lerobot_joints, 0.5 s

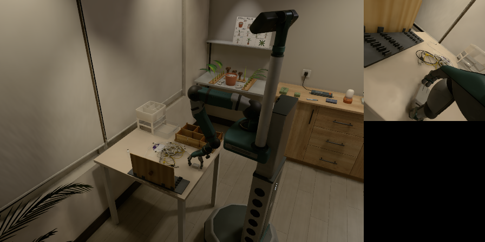R joints -16 75 134 -66 10, 359 108 18, -2 11 -99, 99 14 0, 67, tips 15 6 125, 24 88 126, 6 88 125. Torso joints 756. Base. Camera -329 1239 1151, 50 -70 -51, -82 -58 0
{"j1.pos": -16.0, "j2.pos": 74.7, "j3.pos": 134.0, "j4.pos": -65.9, "j5.pos": 10.2, "grip.pos": 70, "thumb_x.pos": 15.1, "thumb_y.pos": 5.7, "thumb_z.pos": 124.6, "index_x.pos": 24.1, "index_y.pos": 87.6, "index_z.pos": 125.5, "middle_x.pos": 6.5, "middle_y.pos": 88.1, "middle_z.pos": 125.2, "t1.pos": 756.2, "forward.pos": 0.0, "left.pos": 0.0, "turn_left.pos": 0.0}

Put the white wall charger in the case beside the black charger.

{"j1.pos": -15.9, "j2.pos": 74.7, "j3.pos": 133.9, "j4.pos": -66.0, "j5.pos": 10.1, "grip.pos": 59, "thumb_x.pos": 15.1, "thumb_y.pos": 9.7, "thumb_z.pos": 124.6, "index_x.pos": 24.1, "index_y.pos": 81.5, "index_z.pos": 125.5, "middle_x.pos": 6.5, "middle_y.pos": 82.1, "middle_z.pos": 125.2, "t1.pos": 756.2, "forward.pos": 0.1, "left.pos": 0.0, "turn_left.pos": 0.0}
